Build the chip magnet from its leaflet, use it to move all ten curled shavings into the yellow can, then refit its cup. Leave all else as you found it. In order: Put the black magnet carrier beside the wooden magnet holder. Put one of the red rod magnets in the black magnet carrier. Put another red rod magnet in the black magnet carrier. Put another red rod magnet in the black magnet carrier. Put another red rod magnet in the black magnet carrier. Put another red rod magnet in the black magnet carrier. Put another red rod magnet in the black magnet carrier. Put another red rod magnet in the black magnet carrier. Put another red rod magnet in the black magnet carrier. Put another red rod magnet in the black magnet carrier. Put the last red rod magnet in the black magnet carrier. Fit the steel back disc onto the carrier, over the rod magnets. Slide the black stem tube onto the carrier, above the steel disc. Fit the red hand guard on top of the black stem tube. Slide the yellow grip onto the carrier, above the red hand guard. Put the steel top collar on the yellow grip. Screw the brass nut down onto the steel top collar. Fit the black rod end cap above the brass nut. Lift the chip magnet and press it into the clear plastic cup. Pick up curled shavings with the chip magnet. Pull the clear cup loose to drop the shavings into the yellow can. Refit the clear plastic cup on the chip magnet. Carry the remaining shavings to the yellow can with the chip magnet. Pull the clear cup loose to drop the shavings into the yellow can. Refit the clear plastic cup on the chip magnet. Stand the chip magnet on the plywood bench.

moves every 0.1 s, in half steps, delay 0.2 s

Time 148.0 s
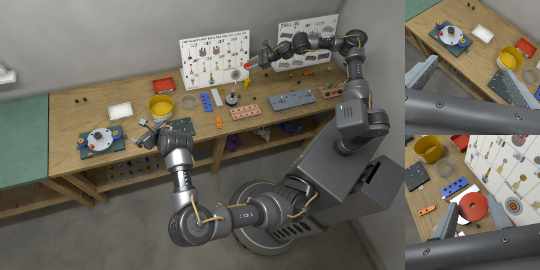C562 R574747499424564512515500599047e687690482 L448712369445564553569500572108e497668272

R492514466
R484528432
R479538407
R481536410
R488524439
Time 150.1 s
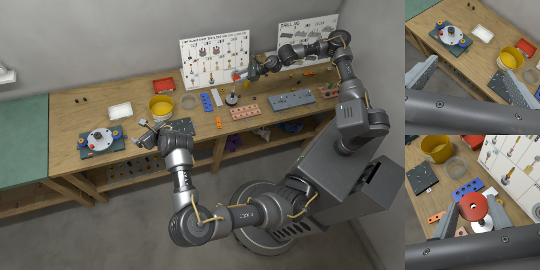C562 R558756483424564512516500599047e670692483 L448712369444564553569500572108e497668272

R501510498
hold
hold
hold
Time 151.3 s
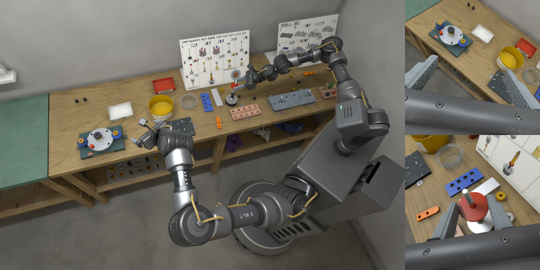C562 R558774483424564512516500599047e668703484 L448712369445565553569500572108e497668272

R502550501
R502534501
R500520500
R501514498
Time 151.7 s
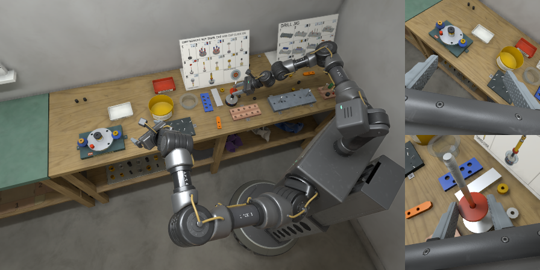C562 R558785483424564512516500599047e666709484 L448712369445565553569500572108e497668272

hold
R500502500
hold
hold
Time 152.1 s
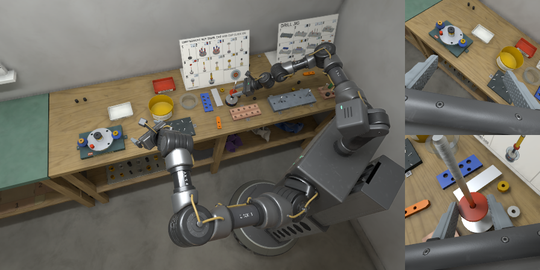C562 R558788483424564512516500599047e665711484 L448712369445565553569500572108e497668272

hold
R500500500500500500515
hold
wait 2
R509496499500500500510
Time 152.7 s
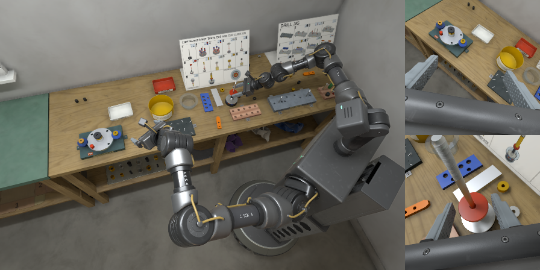C562 R558788483424564512516500599062e665711484 L448712369445564553569500572108e497668272

R522488497
R544480493
R564470491
R576474506
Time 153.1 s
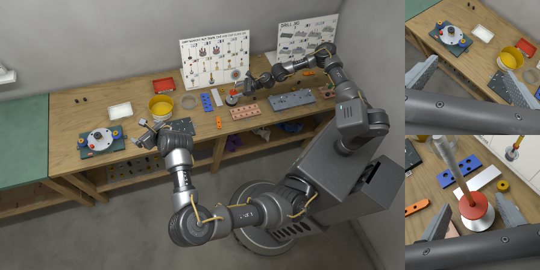C562 R560787482424564512516500599072e667711484 L447712369445565553569500572108e497668272

R579484534
R576502564500500500496e574492492
R574514589
R573518599
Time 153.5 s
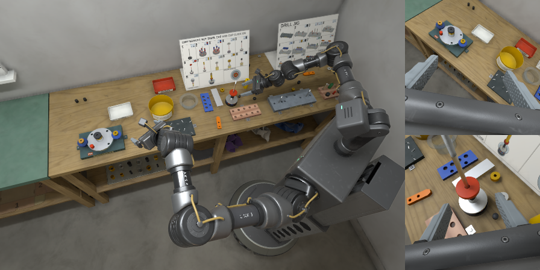C562 R573782484424564512516500599072e681708484 L448712368445564553569500572108e497668272

R573518601
R567516591500500500496
R556514575
R536510551
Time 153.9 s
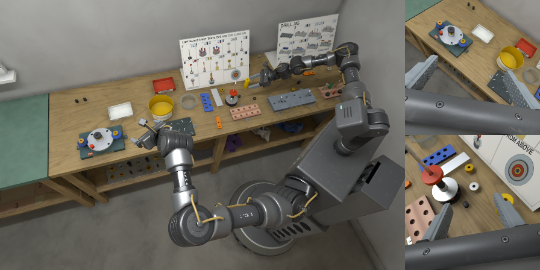C562 R587785501424564512516500599068e693709482 L448712369445565553569500572108e497668272

R515504524
hold
hold
hold
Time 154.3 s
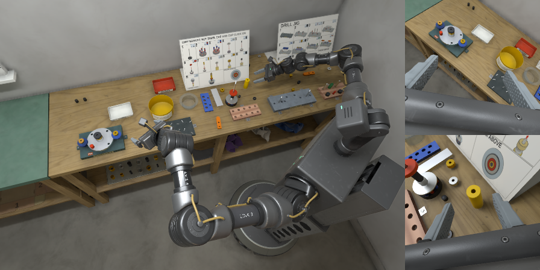C562 R595787512424564512515500599064e696710481 L448712369445564553569500572108e497668272

R486508504500500500495
R470516507500500500490
R460520508e450508511
R458520506500500500495
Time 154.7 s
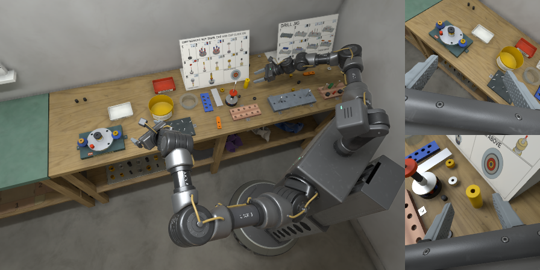C562 R594788512424564512516500599063e696710481 L448712369444564553569500572108e497668272

R463520505
R470522503500500500497
R482520505
R491520501500500500497
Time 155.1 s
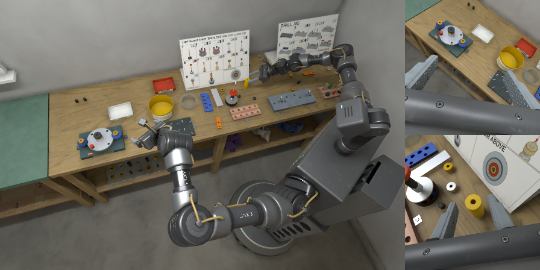C562 R586792514424564512515500599049e687712483 L448712369445565553569500572108e497667272

R498520499
R498518499500500500496
R500520500
R500520500
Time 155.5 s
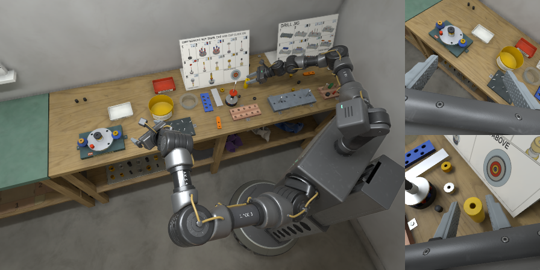C562 R584796514424564512515500599043e683714483 L448712369445565553569500572108e497667272

R502514501
hold
hold
R500498500500502500461
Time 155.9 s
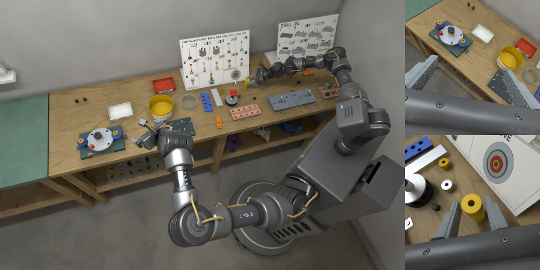C562 R584799514424564512515500599039e682716483 L448712369445565553569500572108e497667272

hold
hold
hold
hold
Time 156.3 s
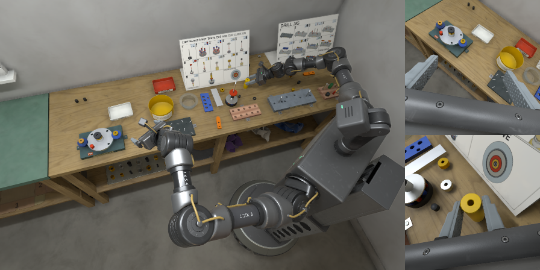C562 R584799514425564512516500599029e682717483 L448712369445564553569500572108e497667272

hold
R500476500
R499452497
R496430486
R493422468
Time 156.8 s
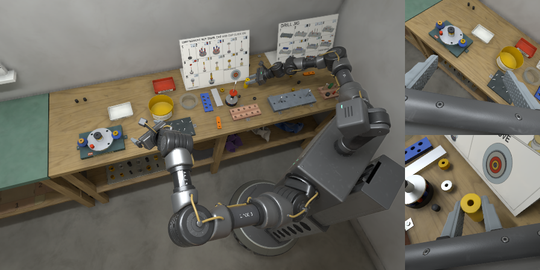C562 R584797514424564513516500599028e682716483 L448712369445565553569500572108e497667272

R488412452e525450500
R484406438e521448499 Le502502501
R482404431e516448497
R481404429
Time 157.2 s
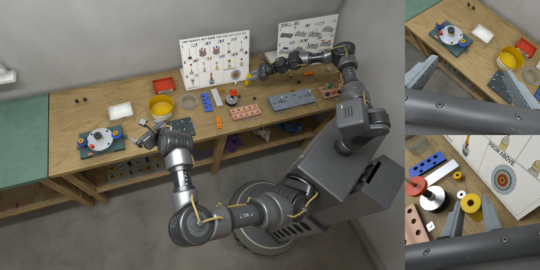C562 R582782508424564513516500599028e687708483 L448712369445564553569500572108e497667272

R481404429
R480404431
R480402431
R482406431
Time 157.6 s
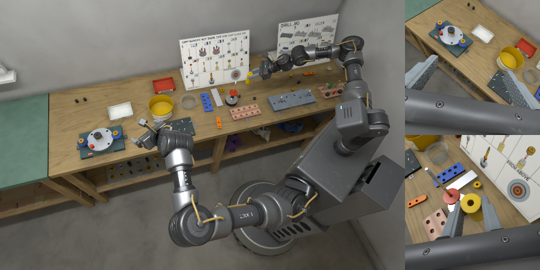C562 R579763494425564513516500599028e690699482 L448712369444564553569500572108e498668272

R484420440500498500500
R487438454
R492464474e490472497
hold
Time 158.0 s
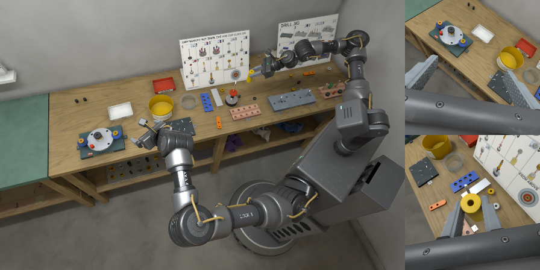C562 R576747482424564512516500599028e689690481 L448712369445564553569500572108e498668272

hold
hold
hold
R479500501
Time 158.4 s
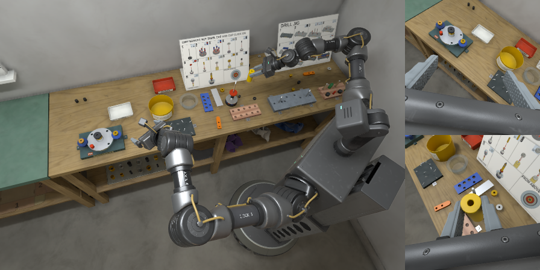C562 R575744480424564512516500599028e688687481 L448712369445564553569500572108e498668272

R454500506
R439500508
R436502509
R441502508
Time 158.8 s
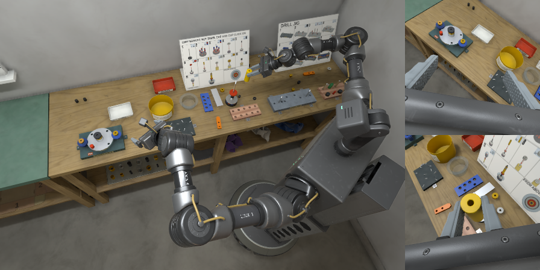C562 R570744481424564512515500599028e684686481 L448712369444564553569500572108e498668272

R447500508
R467502506
R485506501
R497508501
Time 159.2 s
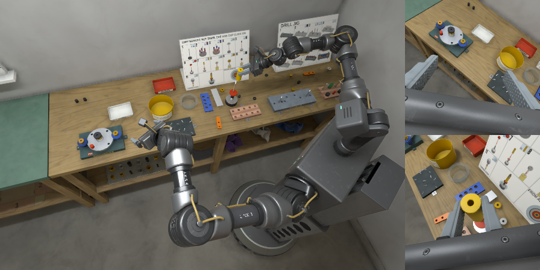C562 R559744483425565512516500599028e673686482 L448712369445565553569500572108e498668272

R501508498
R502508501
R501508498
R500508500
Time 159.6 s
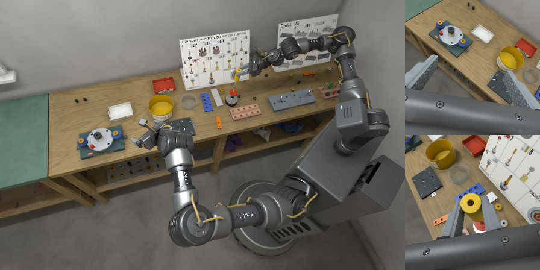C562 R558746483424564512516500599028e671686482 L448712369445564553569500572108e498668272

R500508500
R502506501
hold
hold
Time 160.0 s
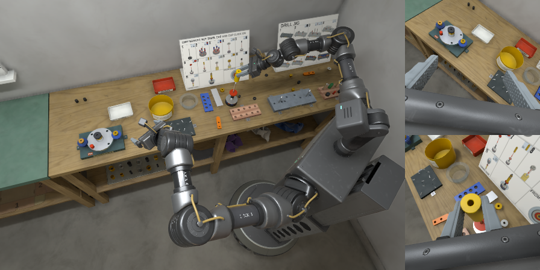C562 R558747483424564512516500599028e670687483 L448712369445565553569500572108e498668272

R500500500
hold
R500512500
R500534500e495514503
R502554501e492524504
R500564500
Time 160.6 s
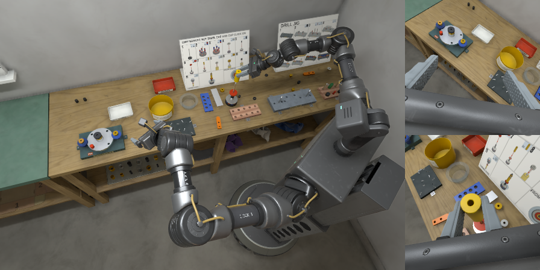C562 R558748483424564512516500599028e670688483 L448712369445564553569500572108e498668272

R500564500
R501562498
R503562499
R503562499
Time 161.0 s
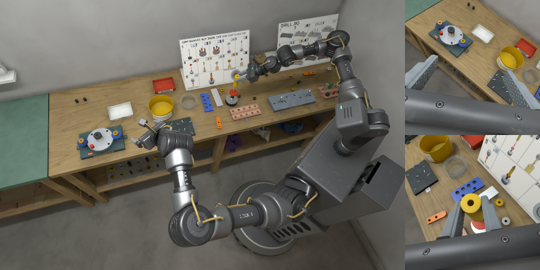C562 R557759483424564512516500599028e669694484 L448712369445565553569500572108e498668272

R500552500
R500536500
R500520500
R503512499
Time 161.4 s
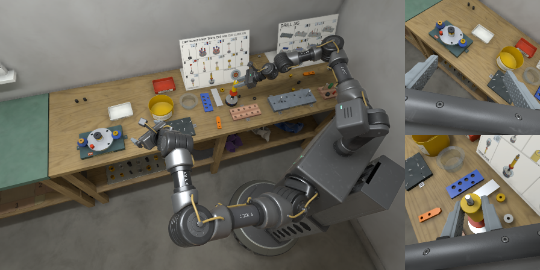C562 R558771483424564512516500599028e668701484 L448712369445565553569500572108e498668272

R502508501
hold
R500502500
hold
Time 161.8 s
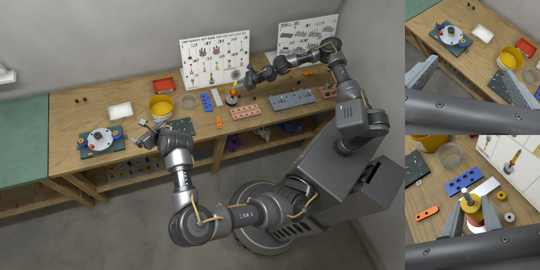C562 R558774483424564512516500599028e667703484 L448712369445564553569500572108e498668272

hold
R500500500500500500514
hold
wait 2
R507498498500500500510
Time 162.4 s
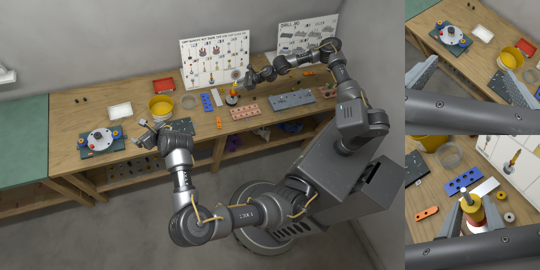C562 R558774483424564512516500599041e667703484 L448712369445564553569500572108e498668272

R520492496
R538482493e538482500
R556472491
R570468497500504500500
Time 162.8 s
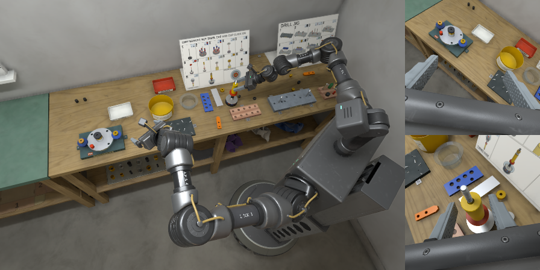C562 R559774483424564512516500599052e669703484 L447712369445565553569500572108e498668272

R579472515500512500500
R585478538500522500500
R587482557498530499500
R587484568498536499503e576494485
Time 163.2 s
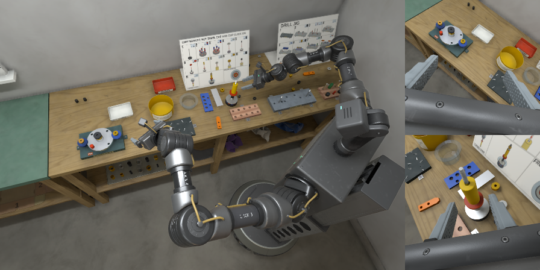C562 R571769483425564515519500598052e681700484 L448712369445564553569500572108e498668272

R590484573500540500500e571492483
R590484573500540500500e567496482
R590488573500540500500e564500478
R590484573500540500500e557500480
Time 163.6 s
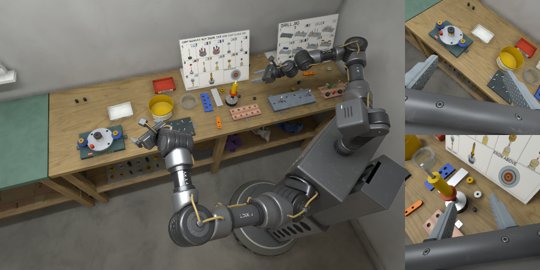C562 R588765495430564530540500592055e696699481 L448712369445564553569500572108e497667272

R592486572500540500500e552500481
R592484572500540500500
R592486572500540500503
R584488565500536500500
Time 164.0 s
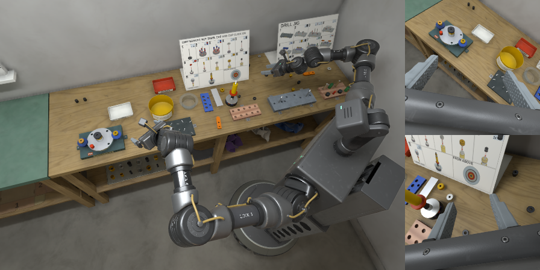C562 R605763508440564547563501578055e708699477 L448712369445564553569500572108e498668272

R569488554501530498500
R547492536501522498500
hold
hold
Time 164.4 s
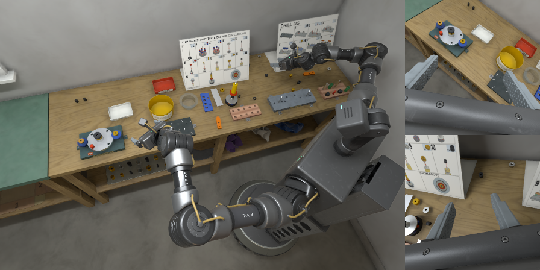C562 R622760521453564560579501561058e716700473 L448712369445564553569500572108e498668272

R500500500
R500500500
B501500500
B509500500
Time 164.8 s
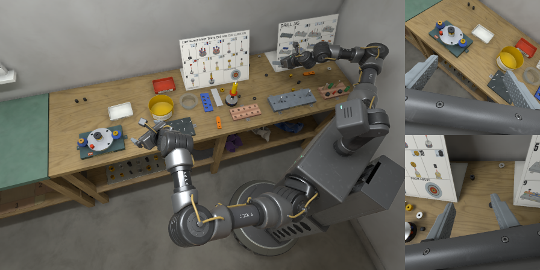C562 R624760523456565563582500557058e717700473 L448712369445565553569500572108e498668272

B523500500
R495502503500500500500 B538500500
B550500500
B557500500
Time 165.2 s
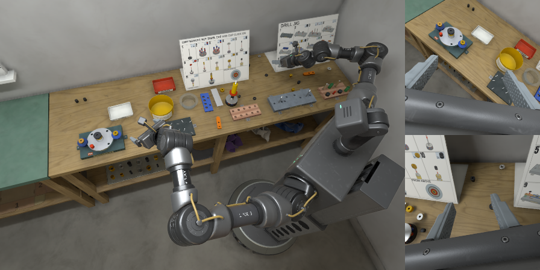C562 R623759525456564563582500557058e714700475 L446711370444564553569500572108e495668275

B558500500
B553500500
B542500500
B528500500
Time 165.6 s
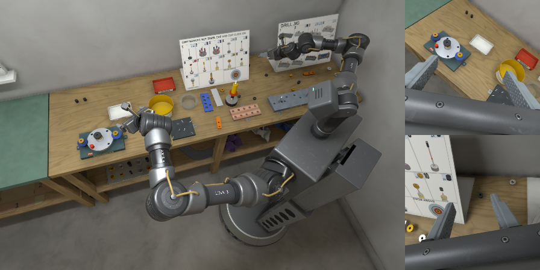C562 R605760541456564563582500557058e698700491 L428713387445565552569500572108e479668290

R506496496
hold
hold
hold
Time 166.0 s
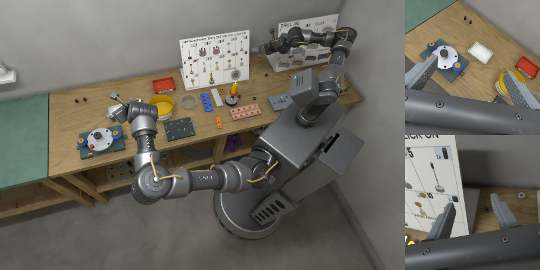C562 R595760551456565562582500557058e688700500 L419713396445565552569500572108e469668299

hold
hold
hold
hold
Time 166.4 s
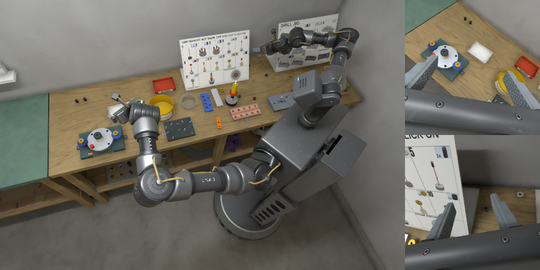C562 R597760549456564563582500557058e689700499 L420712395444564553569500572108e470668298

R504500499
R517514507500508500500
R530532518500516500500
R552550529500526500500
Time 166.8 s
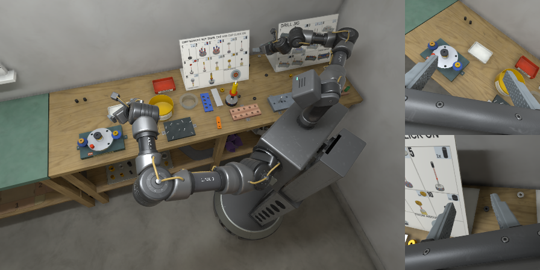C562 R597760550456564563582500557058e689700499 L420712395444564553569500572108e470668298

R564562535500532500500
R571570540500538500500
R566570544500538500500
R553570551501538498500
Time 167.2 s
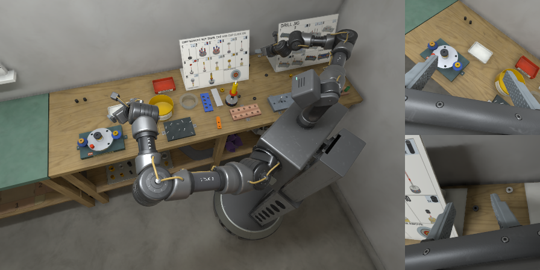C562 R605768554466564568590500545058e690703499 L420712395445565553569500572108e470668298

R541570555501538498500
R527570561500538500500e426510535
R517570566500538500500e407516535
R508568572500538500500e396524536
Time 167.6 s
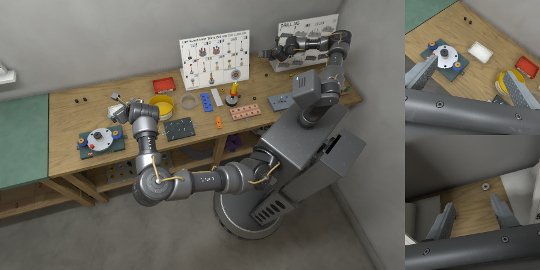C562 R616781564484564575598500521058e684706502 L420712395444564553569500572108e470668298

R502568572500536500500e392534530
R499558563500532500500
R497544547501524498500
R500524525500514500500
